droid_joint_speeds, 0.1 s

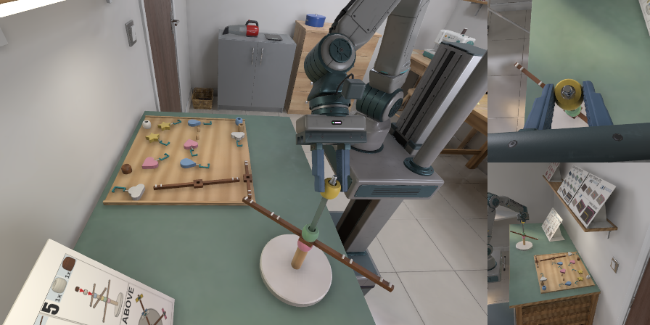R joints -33 14 8 110 51 40 92, 389 430 304, -3 66 -75, 100 4 0, 31. Torso joints 544. Base. Camera 587 721 597, -10 -76 -64, -99 6 8

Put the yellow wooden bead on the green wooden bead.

[0.12, 0.29, 0.14, 0.20, 0.43, -0.32, -0.61, 1.00, 0.000, 0.000, 0.000, 0.00]
